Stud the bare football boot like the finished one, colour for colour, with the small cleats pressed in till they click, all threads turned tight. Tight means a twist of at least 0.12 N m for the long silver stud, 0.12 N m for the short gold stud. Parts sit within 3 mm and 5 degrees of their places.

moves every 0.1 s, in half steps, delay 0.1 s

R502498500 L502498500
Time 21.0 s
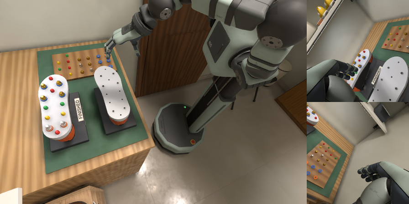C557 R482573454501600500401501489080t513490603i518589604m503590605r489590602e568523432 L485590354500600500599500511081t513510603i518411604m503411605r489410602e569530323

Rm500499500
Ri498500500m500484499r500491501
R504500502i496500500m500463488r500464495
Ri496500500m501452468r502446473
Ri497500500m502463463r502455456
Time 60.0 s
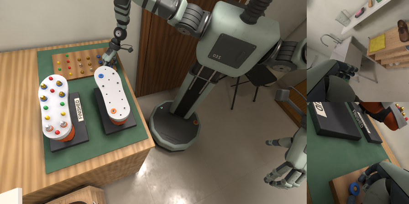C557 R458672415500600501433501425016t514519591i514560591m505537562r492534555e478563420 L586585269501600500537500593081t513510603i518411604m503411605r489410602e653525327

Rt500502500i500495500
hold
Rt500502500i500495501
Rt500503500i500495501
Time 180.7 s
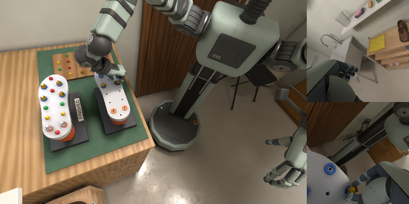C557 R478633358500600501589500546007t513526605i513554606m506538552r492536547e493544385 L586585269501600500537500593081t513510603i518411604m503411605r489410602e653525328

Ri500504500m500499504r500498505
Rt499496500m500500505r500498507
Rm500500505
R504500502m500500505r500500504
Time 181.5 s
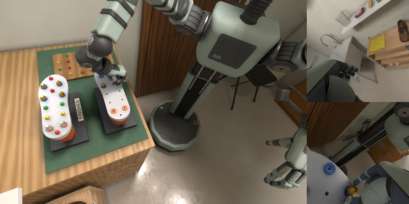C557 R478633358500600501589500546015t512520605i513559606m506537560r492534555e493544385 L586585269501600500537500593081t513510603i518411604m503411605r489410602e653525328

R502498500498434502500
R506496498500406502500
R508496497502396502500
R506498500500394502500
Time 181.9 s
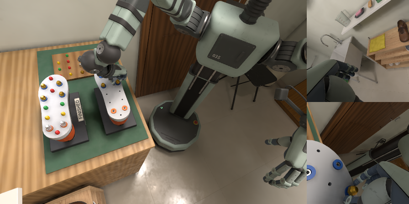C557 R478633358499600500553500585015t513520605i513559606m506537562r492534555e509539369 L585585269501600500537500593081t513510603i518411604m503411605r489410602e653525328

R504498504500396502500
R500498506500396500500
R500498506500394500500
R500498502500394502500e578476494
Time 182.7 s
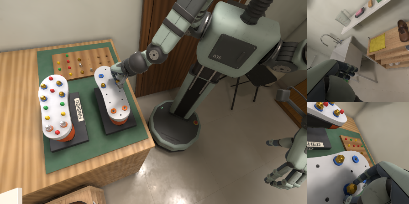C557 R479633358500600500413500549015t513520605i513559606m506537562r492534555e539527367 L586585269501600500537500593081t513510603i518411604m503411605r489410602e653525328

R498500502500394500500
R498498500500400500500
R498498502498410502500e430476572
R500500502500416500500e435486566
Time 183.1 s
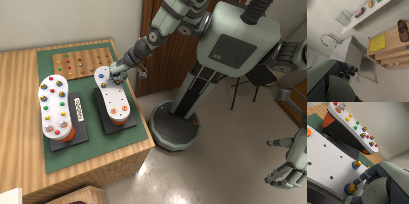C557 R479632358500600501403500475015t513520605i513559606m506537562r492534555e529521380 L586585269501600500537500593081t513510603i518411604m503411605r489410602e653525327

R500500502500416500500e442498553
R500498500500416502500e443506541
R500498500500414502500e442514531
R500498500500404500500e439526519
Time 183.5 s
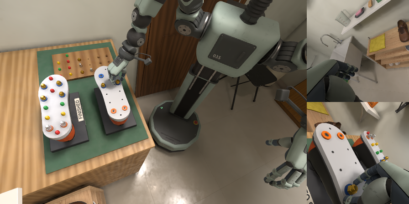C557 R478633358499600501442500418015t513520605i513559606m506537562r492534555e517521390 L586585269501600500537500593081t513510603i518411604m503411605r489410602e653525327

R502498502500396500500e437530519
R502498502498394500500
R502498502498394500500
R502498502500394502500
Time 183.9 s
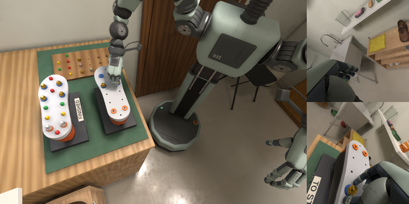C557 R478633358500600500508500400015t513520605i513559606m506537562r492534555e504528394 L586585269501600500537500593081t513510603i518411604m503411605r489410602e653525327

R504500500500394502500
R506500500500394500500
R504498502502396500500
R504498502502396500500
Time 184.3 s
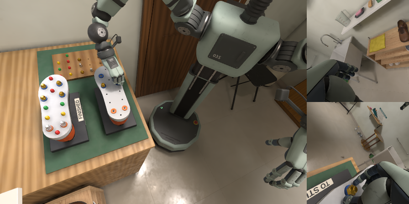C557 R478633358499600500578501438015t513520605i513559606m506537562r492534555e497537389 L586585269501600500537500593081t513510603i518411604m503411605r489410602e653525327

R504498502500396500500
R504498502500396502500
R504498502502396502500t500504500i500496500
R504498502502396502500t500506500i500493500e536522429
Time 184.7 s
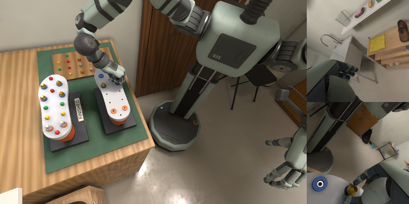C557 R478633358499600500597501523014t513521605i513558606m506537562r492534555e497545376 L585585269501600500537500593081t513510603i518411604m503411605r489410602e653525327

R504498500502412500500
R506498501502454500500t500506500i501493500
R504500504500488500500t500506500i500498500
Rt500502499i500496499
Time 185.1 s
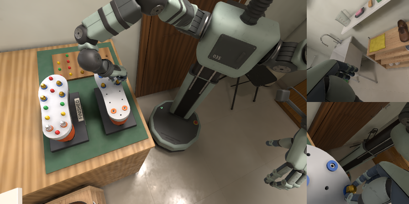C557 R479633357499600501580500560006t513526605i513552606m506537562r492534555e504547366 L586585269501600500537500593081t513510603i518411604m503411605r489410602e653525328

Rt500506498i501493498m500500499r500500499
Rt501511496i502489496m500500497r500500497
R502498502500518500500t502513496i502487496
R502498502500558500500m500500497
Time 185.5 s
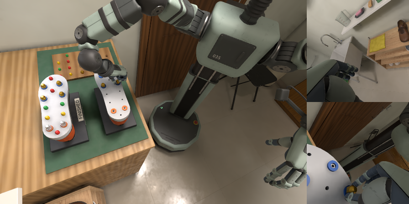C557 R478633358500600501581500558004t512527605i513551606m506537561r492534554e503547368 L586585269501600500537500593081t513510603i518411604m503411605r489410602e653525328

R500498504498592500500t502513496m500500497r500500498
R502498504498602500500r500500498
R502498504498604500500t502512496i502487495m500500497r500500498
R504498502500606500500
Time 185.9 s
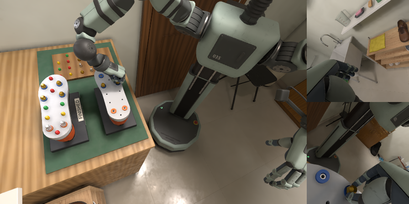C557 R478633358499600500600501495004t511527604i513551606m506537558r492534551e495541385 L585585269501600500537500593081t513510603i518411604m503411605r489410602e653525328

R504498502500606500500m500500497r500500498
R502498504500606500500
R502498504500604500500
R502498504500604500500t504513496i502488496m500500498r500501498
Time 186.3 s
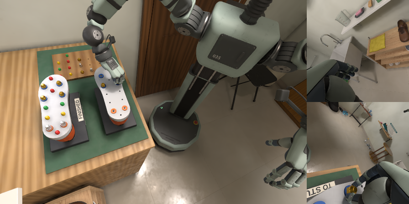C557 R478633358500600501565501424004t511527604i513551605m506537555r492534549e499532395 L586585269501600500537500593081t513510603i518411604m503411605r489410602e653525328

R504498504500604500500
R504498504500606500500e546464494
R504498502500604502500e557468463
R504498502500604502500t505512497r500501499
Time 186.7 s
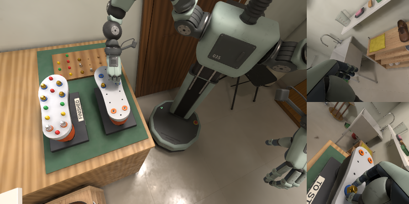C557 R478633358500600500490500400004t511528604i513551606m506537553r492535548e509524395 L585585269501600500537500593081t513510603i518411604m503411605r489410602e653525328

R506498501500602500500
R506498501500592500500
R506498501502584500500
R506500501502582500500
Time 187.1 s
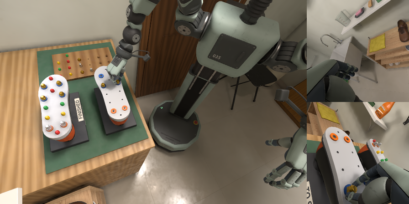C557 R478633358500600500421500439004t513528605i513551606m506537553r492536547e528522377 L585585269501600500537500593081t513510603i518411604m503411605r489410602e653525328

R506500500502582502500e603530417
R506500500502584502500e570520454
R504500502500592500500e530510479
R504500500500602500500e499510490
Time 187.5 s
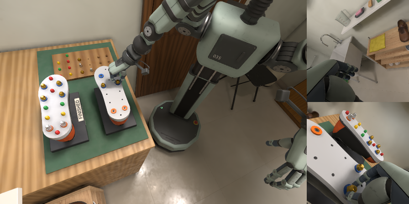C557 R478633358500600500401500490004t513528605i513552606m506537553r492536547e542526367 L586585269501600500537500593081t513510603i518411604m503411605r489410602e653525328

R504500500500606500500e485516483
R504500498500606500500t501511496
R502500498500606500500
R502500498500606500500
